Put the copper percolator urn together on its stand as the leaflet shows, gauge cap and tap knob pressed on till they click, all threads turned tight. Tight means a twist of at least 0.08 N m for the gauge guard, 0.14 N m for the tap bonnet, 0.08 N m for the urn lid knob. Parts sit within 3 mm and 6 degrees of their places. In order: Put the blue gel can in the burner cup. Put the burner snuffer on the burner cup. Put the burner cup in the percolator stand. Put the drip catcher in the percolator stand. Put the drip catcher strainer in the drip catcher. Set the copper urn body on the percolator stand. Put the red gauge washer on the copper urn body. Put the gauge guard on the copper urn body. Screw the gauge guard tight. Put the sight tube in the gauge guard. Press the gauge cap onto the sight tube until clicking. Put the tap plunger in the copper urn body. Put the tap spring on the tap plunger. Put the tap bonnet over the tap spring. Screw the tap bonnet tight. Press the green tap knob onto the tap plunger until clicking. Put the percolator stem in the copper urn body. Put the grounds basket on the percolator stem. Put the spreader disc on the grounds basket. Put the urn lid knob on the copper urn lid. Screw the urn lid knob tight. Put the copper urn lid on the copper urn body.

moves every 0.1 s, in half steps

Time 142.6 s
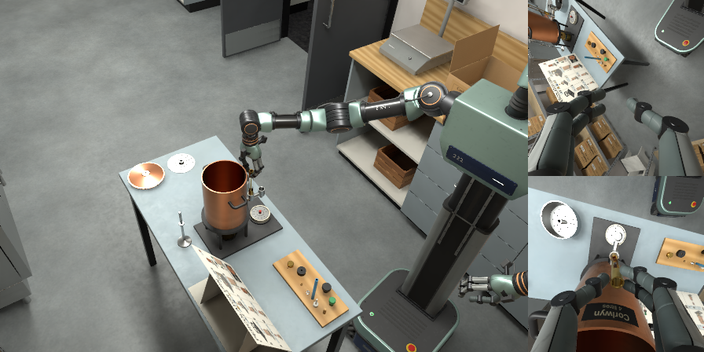C547 R494815551503600496580495440017t500482647i512514647m488517647e571755561 L652788408448582524579557478028t500523645i512478647m488478646e747783415

R504496499498454502500t500500499i500504499
Ri500502499m500499499
R504496501500498500500
hold
hold
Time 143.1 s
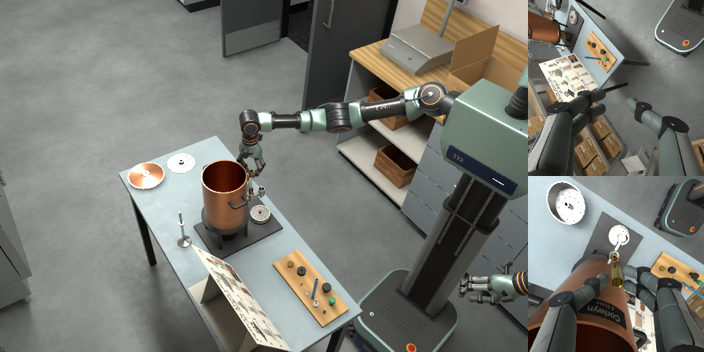C547 R494814551503600496590495457019t500482646i512517646m488517646e571754561 L652788408448582524579557478028t500523645i512478647m488478646e747783415

R502498500502532500500t500505500i500496500m500496500
R502498500502566498500i500495500
R504498501502580498500t500505500m500496500
R504496501504582497500t500501500i500495500m500495500
R504498501504582497500i500495500m500499500
